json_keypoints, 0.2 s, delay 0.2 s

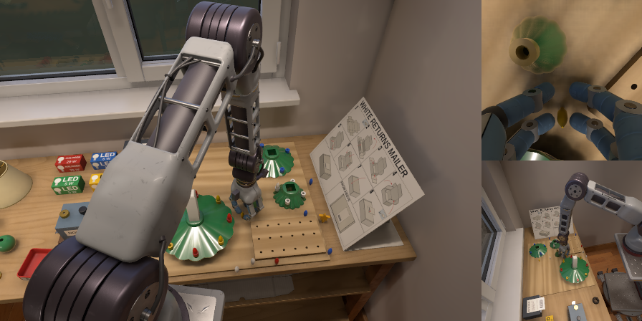R 664 -126 40, 0 0 -100, -62 -78 0, 14, tips 19 -14 147, 18 16 147, -18 16 146, -18 -16 147. Base. Camera 68 -199 908, 68 10 -73, 12 -99 -2
{"arm": {"points": [664.1, -126.3, 160.1, 674.4, -112.9, 40.1, 653.4, -139.5, 40.1], "thumb": [18.6, -14.2, 146.9], "index": [18.4, 15.7, 146.6], "middle": [-18.4, 15.8, 146.2], "ring": [-18.4, -15.6, 146.6]}, "base": [0.0, 0.0, 0.000]}

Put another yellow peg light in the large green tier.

{"arm": {"points": [664.2, -126.4, 157.4, 670.4, -118.4, 37.4, 658.1, -134.2, 37.4], "thumb": [18.6, -4.9, 146.9], "index": [18.4, 8.2, 146.6], "middle": [-18.4, 10.8, 146.2], "ring": [-18.4, -8.3, 146.6]}, "base": [0.0, 0.1, 0.000]}
